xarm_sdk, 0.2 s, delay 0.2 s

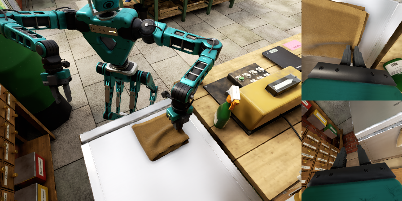R 476 -16 144, 43 21 -88, -44 90 0, 35. L 390 471 41, 4 4 -100, -72 69 1, 12. Camera 777 494 697, -58 -22 -79, -32 95 -3
right.set_servo_cartesian([475.9, -15.6, 144.1, 180.0, 28.3, -153.8])
right.set_gripper_position(321)
left.set_servo_cartesian([389.6, 470.8, 40.6, 179.7, 3.3, -133.7])
left.set_gripper_position(111)

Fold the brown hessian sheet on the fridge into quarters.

right.set_servo_cartesian([475.9, -15.6, 144.0, 180.0, 28.3, -153.8])
left.set_servo_cartesian([390.5, 470.5, 15.7, 179.8, 3.3, -133.6])
